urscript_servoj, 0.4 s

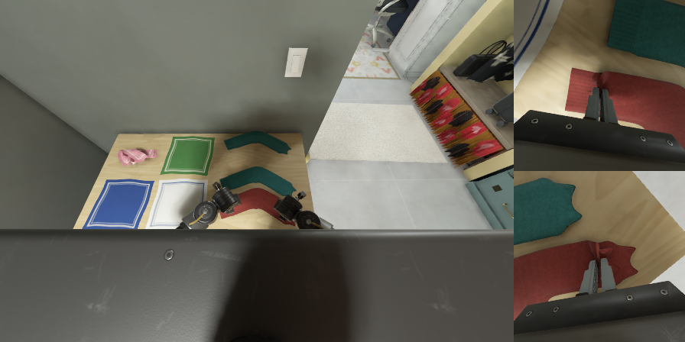R joints 1 18 -54 100 7 -86 81, 324 -140 801, 18 -12 -98, -55 -84 0, 8. L joints 1 15 -46 97 -3 -83 71, 357 134 801, 19 8 -98, 37 -93 0, 4. Torso joints 935. Base. Head 0 62. Camera 115 0 1611, 47 0 -88, 0 -100 0
servoj([0.0216, 0.3214, -0.9430, 1.7519, 0.1278, -1.4939, 1.4170]) # right
rq_move(236) # right
servoj([0.0240, 0.2627, -0.7951, 1.6994, -0.0509, -1.4497, 1.2416]) # left
rq_move(246) # left
set_torso([0.935])
set_base([0.000, 0.000, 0.0000])
set_head([0.0010, 1.0815])

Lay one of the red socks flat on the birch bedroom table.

servoj([0.0037, 0.3387, -0.9329, 1.7699, 0.1282, -1.4872, 1.4115]) # right
rq_move(174) # right
servoj([0.0069, 0.2755, -0.7777, 1.7144, -0.0554, -1.4449, 1.2331]) # left
rq_move(174) # left
set_base([0.000, 0.000, 0.0004])
